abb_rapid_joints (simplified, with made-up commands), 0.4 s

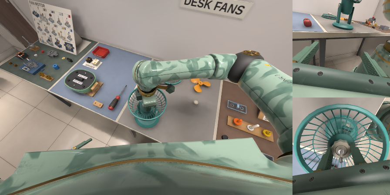R joints 74 18 -91 113 105 -111 34, 333 -23 164, 1 -1 -100, -99 -13 -1, 43. L joints -37 25 4 80 162 -87 63, 162 255 10, 54 -84 -7, -84 -54 -4, 110. Torso joints 404. Base. Camera 109 -4 624, 49 -3 -87, -6 -100 0
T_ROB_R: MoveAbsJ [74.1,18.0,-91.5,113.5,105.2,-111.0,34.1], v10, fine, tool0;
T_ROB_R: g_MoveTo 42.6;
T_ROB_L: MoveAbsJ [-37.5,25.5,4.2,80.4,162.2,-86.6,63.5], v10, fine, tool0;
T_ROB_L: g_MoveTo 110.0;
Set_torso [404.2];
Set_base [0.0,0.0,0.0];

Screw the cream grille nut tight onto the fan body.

T_ROB_R: MoveAbsJ [73.9,18.4,-91.3,113.9,104.7,-110.5,34.9], v10, fine, tool0;
T_ROB_R: g_MoveTo 55.0;
Set_base [0.0,0.1,0.0];
